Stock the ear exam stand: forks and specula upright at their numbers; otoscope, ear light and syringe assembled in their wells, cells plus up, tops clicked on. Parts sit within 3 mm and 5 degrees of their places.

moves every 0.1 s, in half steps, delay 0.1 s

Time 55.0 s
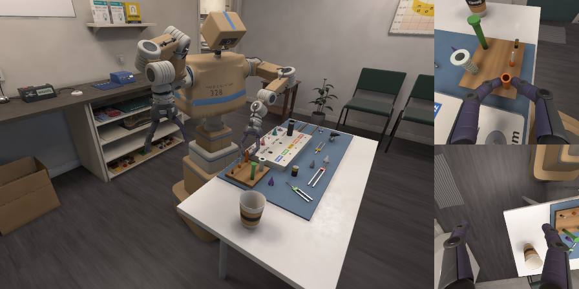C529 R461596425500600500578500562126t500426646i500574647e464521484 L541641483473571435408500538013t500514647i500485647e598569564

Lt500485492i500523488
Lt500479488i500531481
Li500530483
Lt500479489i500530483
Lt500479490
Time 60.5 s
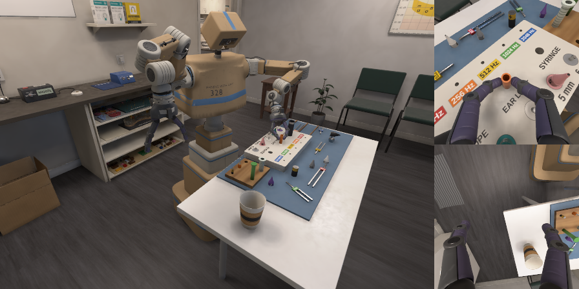C529 R461596425500600500578500562126t500426646i500574647e463521484 L591639522510572431401501487015t500516646i500485647e628565599

Lt500505500
Lt500503500i500497500
hold
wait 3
L500490511
L500480520
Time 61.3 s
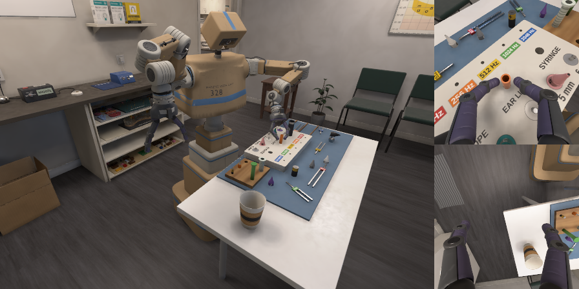C529 R461596425500600500578500562126t500426646i500574647e463521484 L591639523510572431401501487024t500521646i500480647e628565600

L505464522
L514452518503500501500t500504500i500495500
L538456497
L562468473507500501500e506474528
L580488452510500502500i500499500e503490512
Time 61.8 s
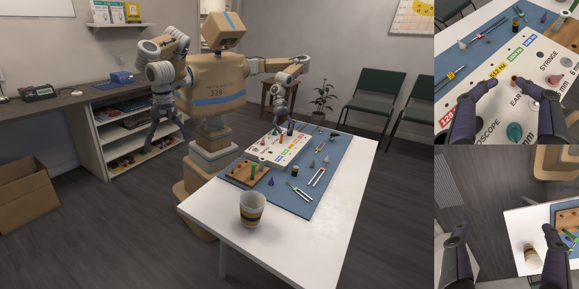C529 R461596425500600500578500562126t500426646i500574647e463521484 L598630523510573433401501487032t500524646i500476647e629557606

L586506443510500502500t500501500e499504498
L592520441507500501500e498516481
L594524440507500501500
L590524441509500500500
L588524442509500500500
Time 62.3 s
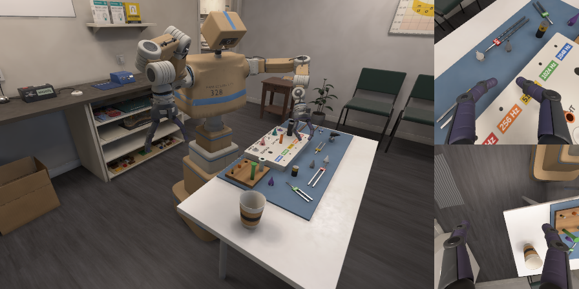C529 R461596425500600500578500562126t500426646i500574647e463521484 L622635507508579439401500487033t500525646i500476647e628560601

L585528444507498501500
L578530449505498502500
L560524461e468516435
L537514475501500497500
L519504488
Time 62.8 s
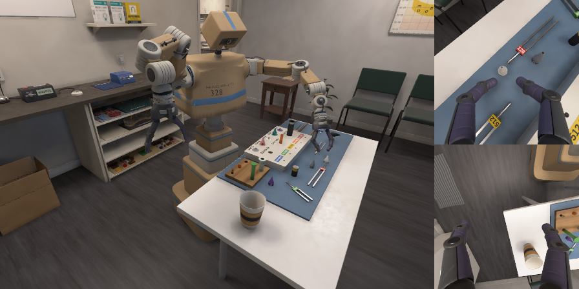C529 R461596425500600500578500562126t500426646i500574647e464521484 L640641495507582443401499487033t500525646i500476647e621563587

hold
hold
hold
hold
L500504500
L500514496
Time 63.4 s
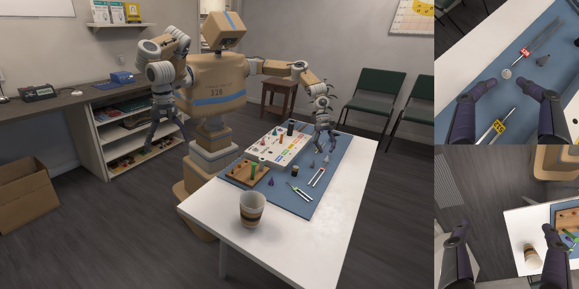C529 R461596425500600500578500562126t500426646i500574647e464521484 L641642495508582443401500487033t500525646i500476647e620564586

L502526488
L502534484
L502536484
L501532487
L500520491
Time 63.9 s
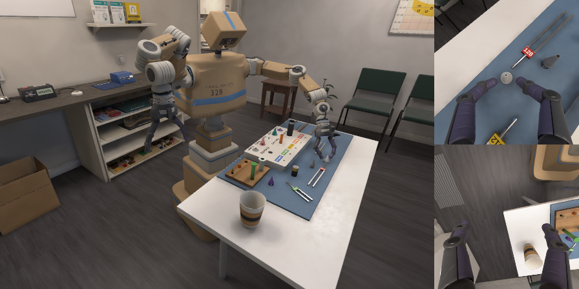C529 R461596425500600500578500562126t500426646i500574647e464521484 L641650491507582444401500487033t500525646i500476647e615572579

L500510496
L500504500
hold
hold
Lt500495500i500505500
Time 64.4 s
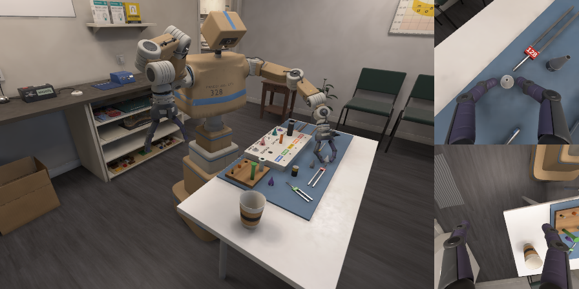C529 R461596425500600500578500562126t500426646i500574647e464521484 L642653489508582443401500487033t500525646i500476647e613574577

hold
hold
Lt500495500i500505500
Lt500495500i500506500
Lt500495500
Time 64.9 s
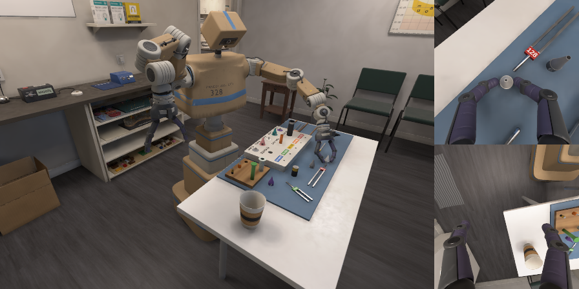C529 R461596425500600500578500562126t500426646i500574647e464521484 L642652489508582443401500487022t500518646i500479647e613574577

Lt500495500i500507499
Lt500499500i500504499
Lt500495498i500511496
Lt500491496i500518493
Lt500488494i500522491
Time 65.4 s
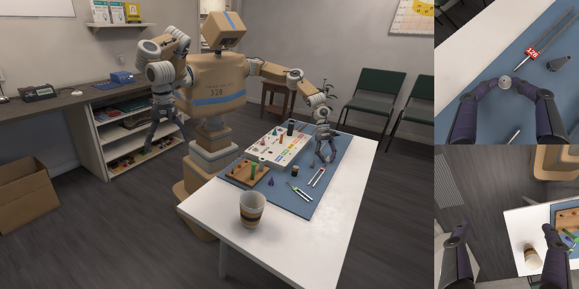C529 R461596425500600500578500562126t500426646i500574647e464521484 L642653489508582443401500487018t500515646i500481647e613574577

hold
Lt500488495
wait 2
L494490507
L490480511501502502500
L477464518500506500500t500490496i500517494
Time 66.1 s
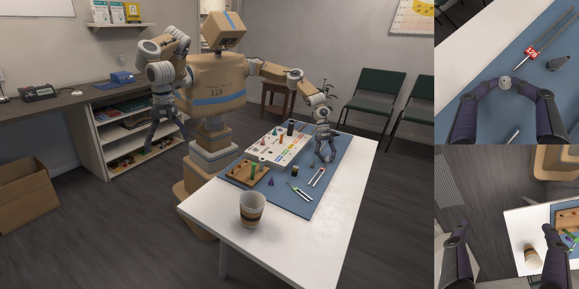C529 R461596425500600500578500562126t500426646i500574647e464521484 L641652489508582443401500487017t500515645i500482646e615572578

L461456530500510500500t500494498i500511497
L440454543498516501500t500495498i500509497
L427458553498518501500t500494498i500511497
L420458556500520500500t500492497i500513496
L420460556501522502500t500490496i500515494
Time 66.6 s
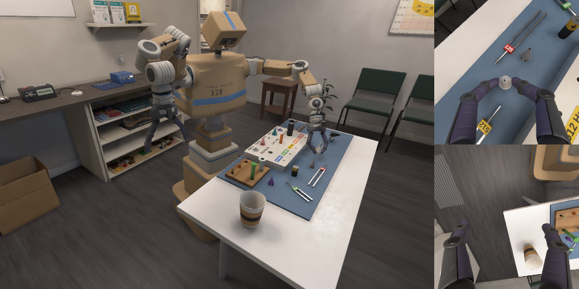C529 R461596425500600500578500562126t500426646i500574647e463521484 L627642499501582442400501498018t500516646i500481647e624561592

L420460556501522502500t500489496i500517494
L420460556501522502500t500488495i500519493
L418460557503522501500t500487495
L418460557501522502500
L416466558501522502500
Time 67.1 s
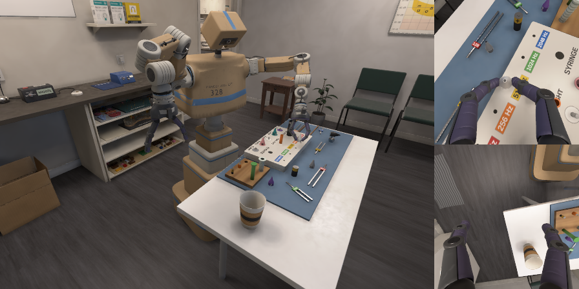C529 R461596425500600500578500562126t500426646i500574647e463521484 L606632513491582443402501517017t500515646i500482646e628553604

L419476559501522502500
L418492557503522501500
L421510554503520501500e501500502
L428532551501516502500t500489496i500516494e499514492
L442546542500510500500t500493498i500511497
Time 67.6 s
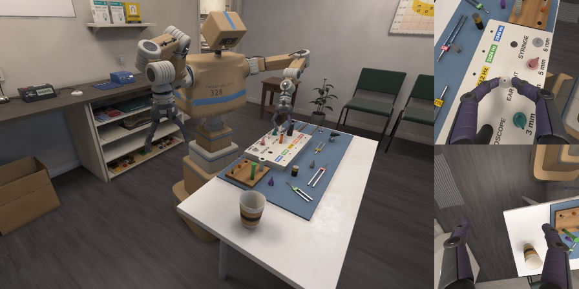C529 R461596425500600500578500562126t500426646i500574647e463521484 L585630527480582446406500535017t500515646i500482647e628552607

L457542532t500495498i500509497
L473530518
L489514509i500509497
L496504506
hold
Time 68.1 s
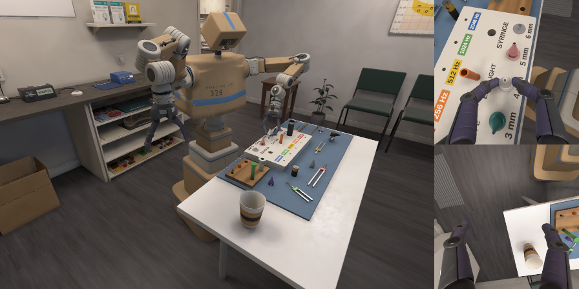C529 R461596425500600500578500562126t500426646i500574647e463521484 L577638532479582447407500538018t500516646i500482647e628557604

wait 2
L501500502
L501502502501502502500
L502506504
L502508504
L499508503
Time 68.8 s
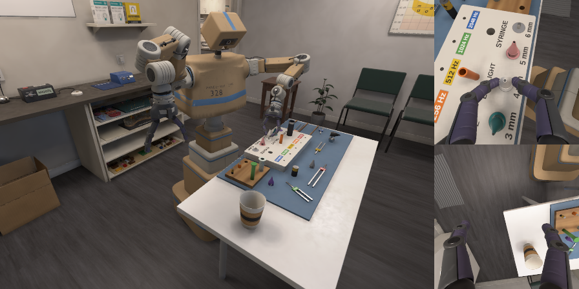C529 R461596425500600500578500562126t500426646i500574647e463521484 L577640533478582448408499539018t500516646i500482647e629558605

L499508503
L499510503
L501510502
L499510503
L499508503
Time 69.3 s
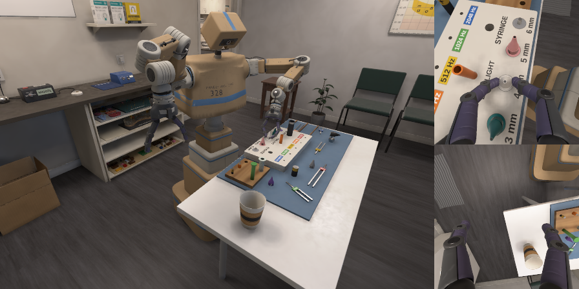C529 R461596425500600500578500562126t500426646i500574647e463521484 L577643533477582448408499538018t500516646i500482647e629561604

L499504503
hold
Lt500492497i500510497
Lt500491496i500512496
Lt500489496i500514495
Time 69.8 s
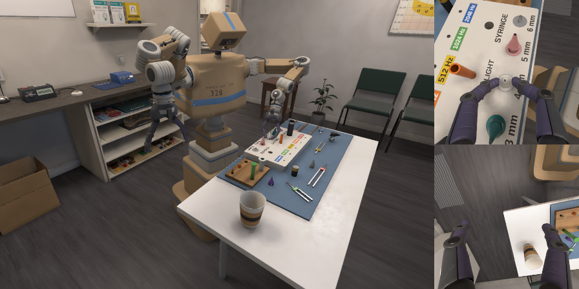C529 R461596425500600500578500562126t500426646i500574647e463521484 L577644533478582447408500538017t500516646i500482647e629561604

Lt500495498i500507498
Lt500501500i500501500
Lt500503500i500498500
Lt500504500i500496500
Lt500507500i500493500
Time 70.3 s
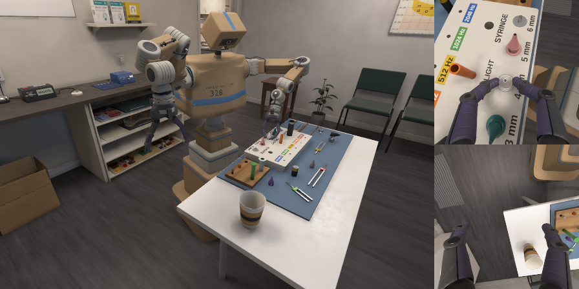C529 R461596425500600500578500562126t500426646i500574647e463521484 L577644533478582447408500538021t500518646i500480646e629561604

Lt500508500i500493500
Lt500507500i500493500
Lt500505500
Lt500502500i500498500
Lt500494499i500508499
Lt500488497i500516496
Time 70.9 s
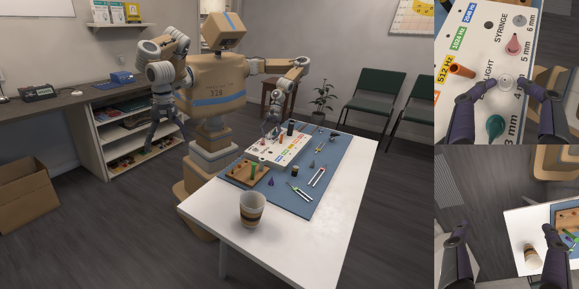C529 R461596425500600500578500562126t500426646i500574647e463521484 L577644533478582448408499539036t500527646i500474646e629561604

Lt500486496i500519494
Lt500503502i500495502
Lt500508503i500492503
L501492506t500509503i500491503
L506488513i500493502
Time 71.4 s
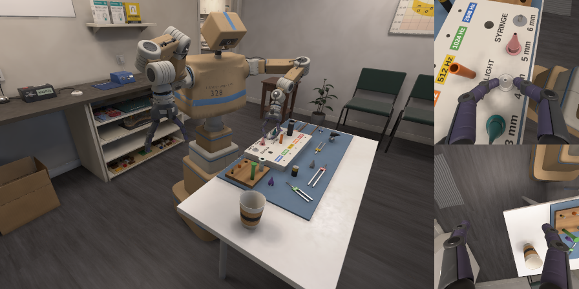C529 R461596425500600500578500562126t500426646i500574647e463521484 L577644533477582448408499539029t500523646i500478646e629561605

L510474518500498500500t500501500i500497500
L517456519500496500500t500499499i500501499
L525444502499488498500
L535442476499480498500
L541452449499472498500i500501500e484456472
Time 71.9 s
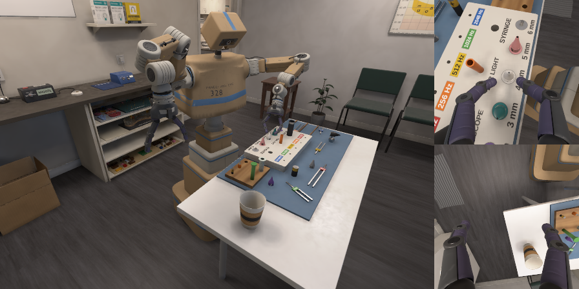C529 R461596426500600500578500562126t500426646i500574647e463521484 L582634535481582446406500533034t500525646i500475647e629554610

L550468428498466496500
L554488418496460495500
L556504417492460497500
L556516417490460498500
L556526419490460498500
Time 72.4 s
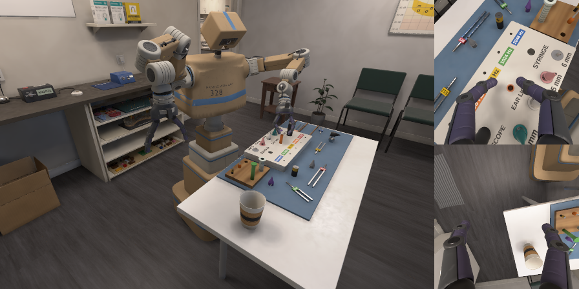C529 R461596425500600500578500562126t500426646i500574647e463521484 L596630515501580441400502502033t500525646i500475647e624551596

L556532417488460498500
L556532417484462498500
L554530422484466498500
L553530427487470499500
L545526437488478498500
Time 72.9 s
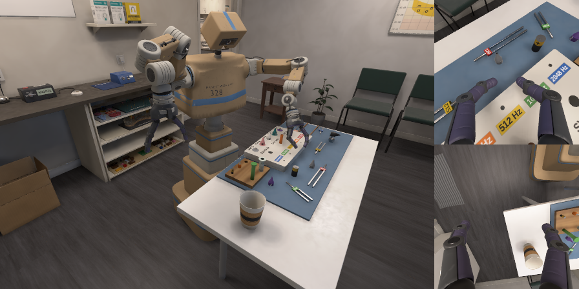C529 R461596425500600500578500562126t500426646i500574647e463521484 L611638493522574436405501469033t500525646i500475647e617562582

L533518455493488499500
L518510477
L508504492497498499500
hold
hold
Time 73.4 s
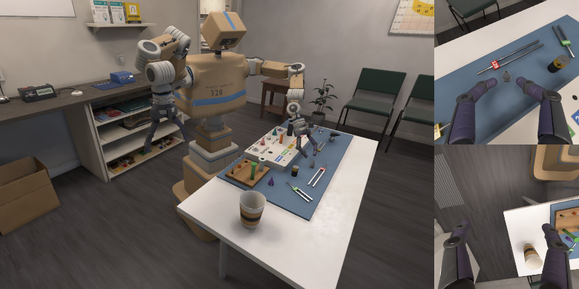C529 R461596425500600500578500562126t500426646i500574647e463521484 L617642484527571435408500461033t500525646i500475647e614566577

hold
hold
L502504499
L504514494
L503526488
L506536484
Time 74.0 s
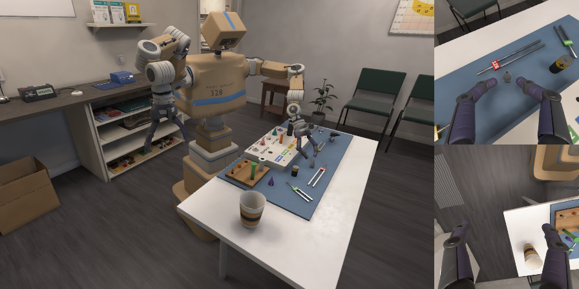C529 R461596425500600500578500562126t500426646i500574647e463521484 L618644483527571435408500461033t500525646i500475647e613569576

L508536483497502499500
L507530486
L505520491
L503510497
L500504500
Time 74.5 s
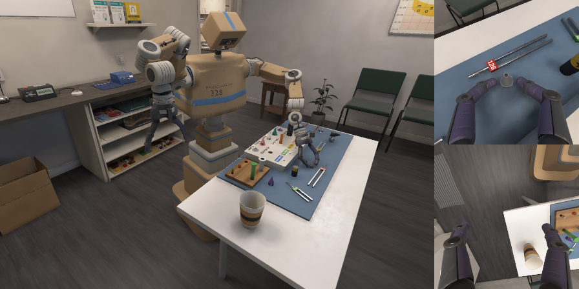C529 R461596425500600500578500562126t500426646i500574647e463521484 L619653479527571435408500462033t500525646i500475647e609575573

hold
hold
Lt500496500i500505500
hold
Lt500496500
Lt500496500i500506499
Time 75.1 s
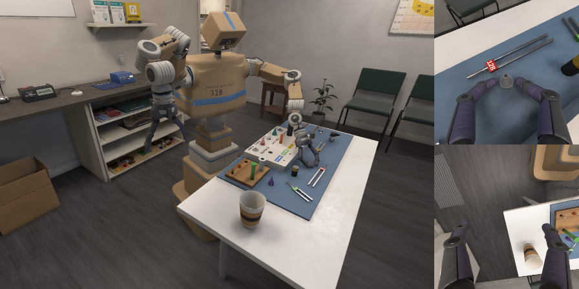C529 R461596425500600500578500562126t500426646i500574647e463521484 L619653479527570434408501462029t500522646i500476647e609575573

L499498503501500502500t500496500i500506499
Lt500496500
Lt500496500i500506499
Lt500498500i500502500
Lt500496499i500507498
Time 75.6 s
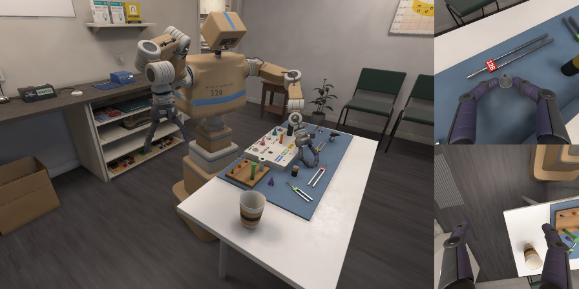C529 R461596425500600500578500562126t500426646i500574647e463521484 L619653478527571435408500462021t500518646i500480647e609575573

Lt500491496i500514495
Lt500487494i500520492
Li500518493
Lt500491497i500512496
Lt500495498i500507498
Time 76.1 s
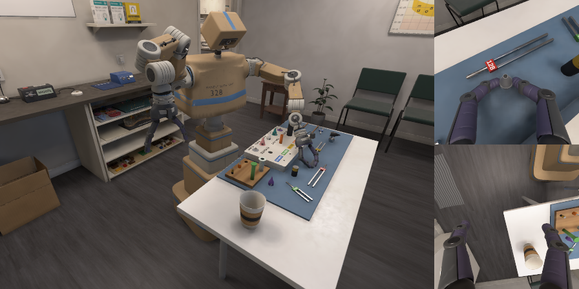C529 R461596425500600500578500562126t500426646i500574647e463521484 L619653478527571435408500462018t500516645i500482646e609575573

hold
L499496503t500494498
L495488504
L488476507500504500500
L468460516500512500500
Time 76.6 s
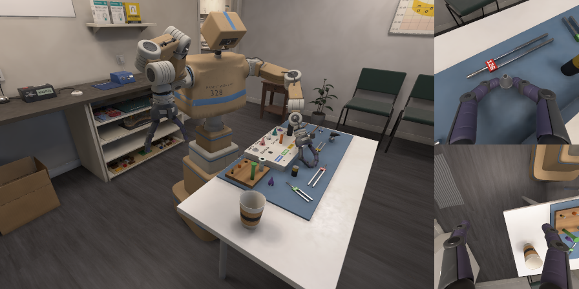C529 R461596425500600500578500562126t500426646i500574647e463521484 L619652479527571435407500462019t500517646i500482646e610573574

L447450523500522500500
L425450533498530501500t500493498i500508498
L411458536498534501500t500492497i500510497
L402468540501538502500t500491497i500513496
L398476542501540502500t500490496i500515495e510472513
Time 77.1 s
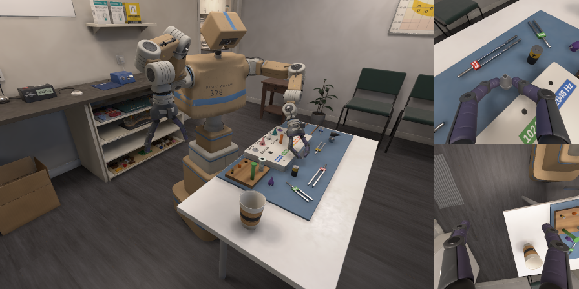C529 R461596425500600500578500562126t500426646i500574647e463521484 L601641485511570430401500484019t500517646i500482646e616564580

L398482542501540502500t500488496i500517494
L396486541501542502500t500487495i500518493
L393490540501542502500
L396492541500540500500
L399496539498536501500t500489496i500515495
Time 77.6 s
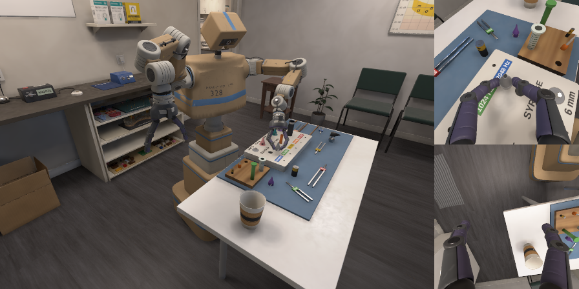C529 R461596425500600500578500562126t500426646i500574647e463521484 L573638496485571431402499520017t500516646i500482646e616560581

L408500535501530502500t500493497i500509497
L429502528501520502500t500495498i500507498
L454502520
L477502512
L492500506501502502500t500494498
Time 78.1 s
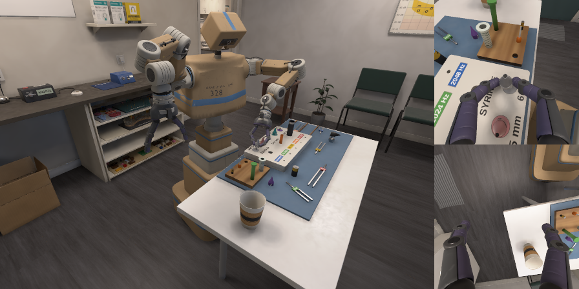C529 R461596425500600500578500562126t500426646i500574647e463521484 L555639502473571435407499538019t500517646i500482646e614561577

hold
hold
hold
L501500502
L499502503499500498500
L500506504
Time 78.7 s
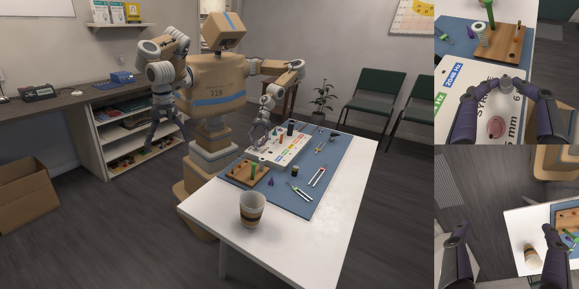C529 R461596425500600500578500562126t500426646i500574647e463521484 L554639502472571435408498538019t500517646i500482646e614561577

L500508504
L501508502
L501508502
L499508503
L499508503
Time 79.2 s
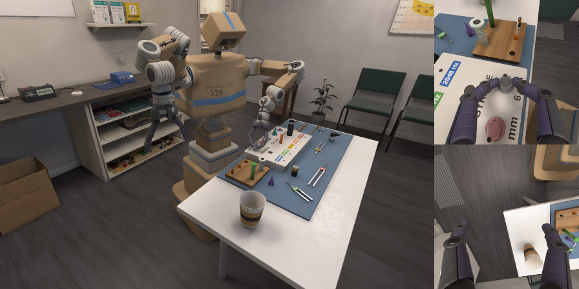C529 R461596425500600500578500562126t500426646i500574647e463521484 L554642503472571435408499538019t500517646i500482646e614564577

L499508503
L499508503
L499504503
hold
Lt500494498i500509497
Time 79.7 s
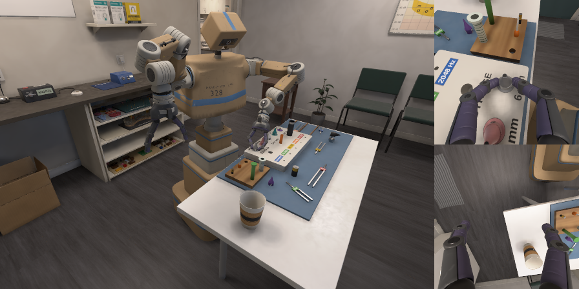C529 R461596425500600500578500562126t500426646i500574647e463521484 L554644503472571435408499538019t500516646i500481647e613565577

Li500508497
Li500509497
Lt500497499i500505499
Lt500501500i500500501
Lt500502500i500498500
Lt500504500i500496500
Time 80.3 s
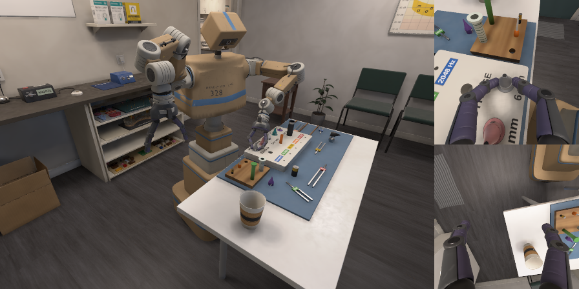C529 R461596425500600500578500562126t500426646i500574647e463521484 L554644503472571435408499538020t500517646i500480647e613565577

L501500502t500507500i500495500
Li500494500
hold
Li500495500
Li500495500
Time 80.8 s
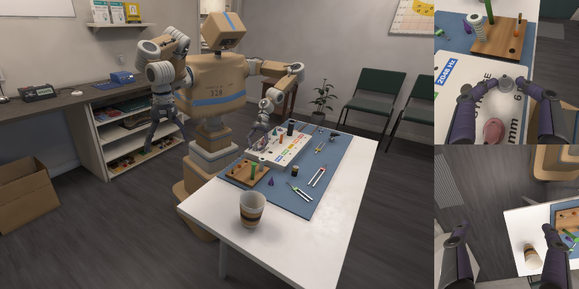C529 R461596425500600500578500562126t500426646i500574647e463521484 L554644503472571435408499539032t500524646i500476646e614565577

Li500497501
Lt500495499i500507499
Lt500490497i500515496
Lt500487496i500520494
L501494506t500505502i500496502
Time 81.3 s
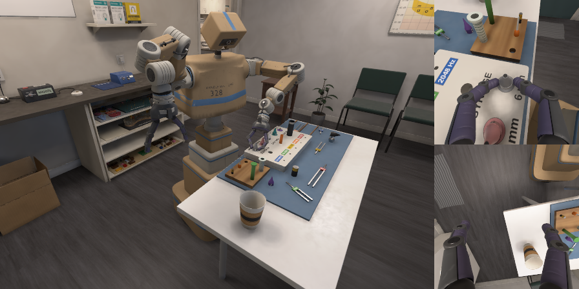C529 R461596425500600500578500562126t500426646i500574647e463521484 L554644503472571435408499538019t500517644i500482644e614565577

L504486514t500509503i500493503
L511472519t500510502i500492502
L519456520500498500500t500503500i500496501
L527446508500492500500t500499500i500499500
L539446483502486499500i500501500e495448504
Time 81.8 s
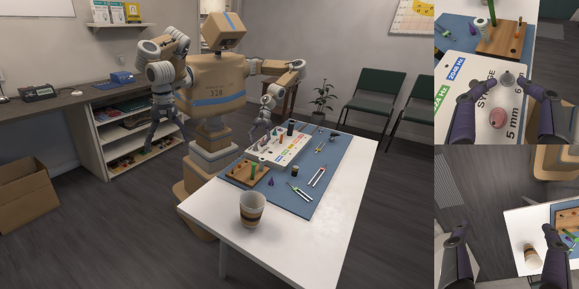C529 R461596425500600500578500562126t500426646i500574647e463521484 L558636506474571434407499536034t500526646i500475647e617559581

L548462455504480498500t500501500i500500499e484462489
L557482436504474498500t500501500
L561498426502468499500i500499500
L563508423500468500500
L564512422499468498500
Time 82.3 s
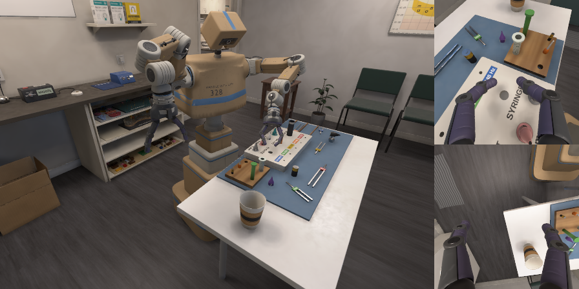C529 R461596425500600500578500562126t500426646i500574647e464521484 L573633489490573432401499514035t500526646i500474646e611556576

L566514421497468499500
L565514424497470497500
L561514430497474497500
L551512441495480498500
L536508458496488500500
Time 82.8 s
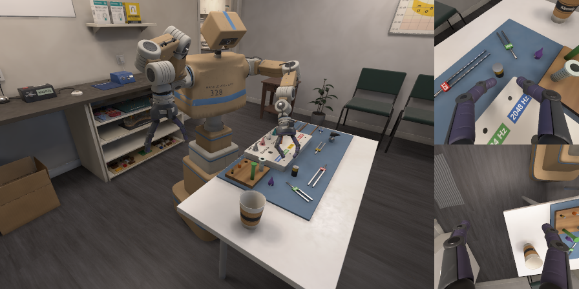C529 R461596425500600500578500562126t500426646i500574647e464521484 L590637469507572431401500490035t500526646i500474647e602563567

L521504478497494499500
hold
hold
hold
hold
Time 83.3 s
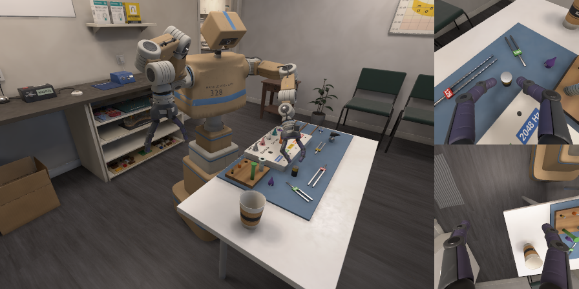C529 R461596425500600500578500562126t500426646i500574647e464521484 L592638466509571430401500487035t500526646i500474647e600565565

hold
L501506497
L501516493
L502526488
L503528486
L502526488
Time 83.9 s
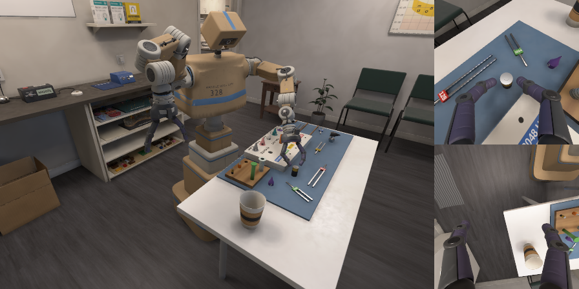C529 R461596425500600500578500562126t500426646i500574647e464521484 L593643463509571430401500487035t500526646i500474647e596570563

L502514495
L500504500
hold
hold
Lt500494500i500505500
hold
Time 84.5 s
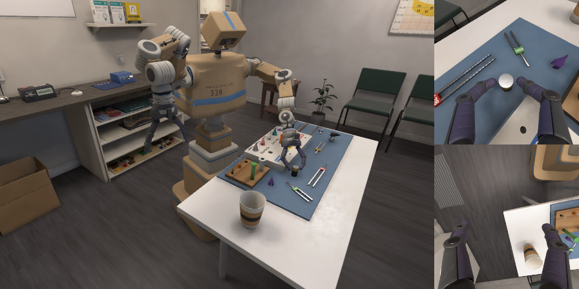C529 R461596425500600500578500562126t500426646i500574647e464521484 L593646462509571430401500487035t500526646i500474647e594572562

Lt500494500i500505500
Lt500494500i500505500
Lt500494500i500505500
Lt500496499i500505499
Lt500490496i500516494
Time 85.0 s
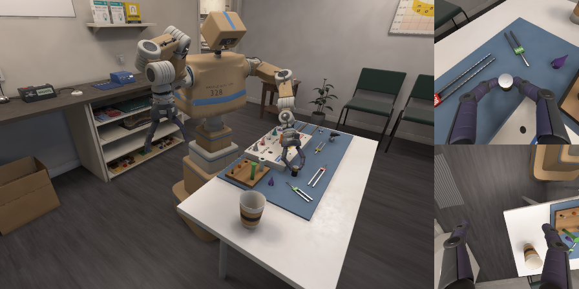C529 R461596425500600500578500562126t500426646i500574647e464521484 L593646462509571430401500487022t500518647i500479647e594572562

Lt500483492i500526488
Lt500481491i500529486
Lt500480491i500530486
hold
Lt500481491
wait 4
L501496506
hold
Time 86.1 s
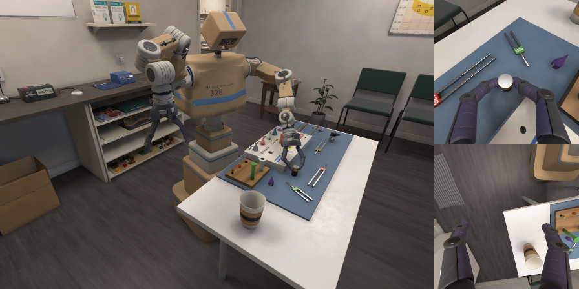C529 R461596425500600500578500562126t500426646i500574647e464521484 L593646462509571430401500487019t500516646i500481646e594572562

hold
hold
L501486508500498500500
L502474514500496500500
L505456533500488500500
L508444553500480500500
